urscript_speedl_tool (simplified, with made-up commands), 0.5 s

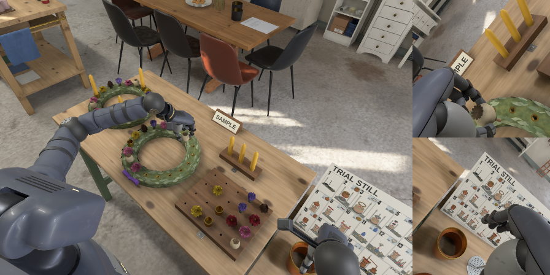R 297 653 226, 0 100 0, 65 0 76, 96, tips 15 -12 123, 21 106 124, 4 106 125, -13 107 122, -28 104 102. L -56 748 694, 0 100 0, -89 -1 -46, 16, tips 15 -25 124, 15 -68 125, 6 -45 63, -10 -43 56, -22 -42 51. Base. Camera 869, 3 73 68, 100 -4 0

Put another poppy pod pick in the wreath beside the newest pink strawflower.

right: speedl(in_tool([0.000, 0.000, 0.000, 0.00, 0.00, 0.00]), a=5)
right: rq_move(0)
right: set_thumb([0.000, 0.000, 0.000])
right: set_index([0.000, 0.000, 0.000])
right: set_middle([0.000, 0.000, 0.000])
right: set_ring([0.000, 0.000, 0.000])
right: set_little([0.000, 0.000, 0.000])
left: speedl(in_tool([-0.233, -0.023, 0.004, 0.00, 0.00, -0.16]), a=5)
left: rq_move(253)
left: set_thumb([0.000, 0.000, 0.000])
left: set_index([0.000, 0.000, 0.000])
left: set_middle([0.000, 0.000, 0.000])
left: set_ring([0.000, 0.000, 0.000])
left: set_little([0.000, 0.000, 0.000])
set_base([0.000, 0.000, 0.000])
